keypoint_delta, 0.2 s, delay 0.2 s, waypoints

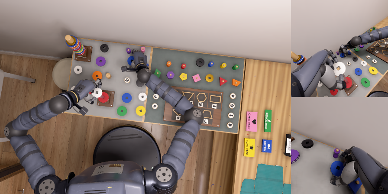R -75 1430 309, -37 93 5, 14 0 99, 49, tips 15 3 124, 15 91 126, 6 43 74, -10 40 66, -22 39 60. L -217 1180 101, 34 93 -15, -41 0 -91, 26, tips 16 -19 107, 16 -75 108, 6 -45 62, -10 -43 56, -22 -42 51. Base. Camera 1458, 0 100 7, 100 0 0

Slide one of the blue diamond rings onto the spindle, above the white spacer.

R500500500501501505500501496t501500500i500499500m500500499r500500500l500500500 L497503493507500512495500484t500492498i501508497m500500500r500501500l501501501 B500500500
